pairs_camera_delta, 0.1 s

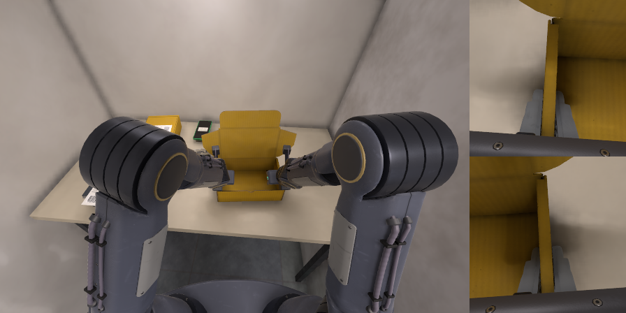R 169 88 755, 1 18 98, 100 -5 0, 10. L -61 91 754, -4 20 98, 100 2 3, 10. Base. Head 0 46. Camera 630, 0 -70 -72

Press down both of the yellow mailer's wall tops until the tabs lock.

R: position x=-1 y=+11 z=+13 rotation rx=+0.6 ry=+2.5 rz=-1.0 grip=-2 | L: position x=+2 y=+10 z=+12 rotation rx=+1.5 ry=-2.3 rz=+1.1 grip=-3 | base forward=+0 left=+0 turn_left=+0.0
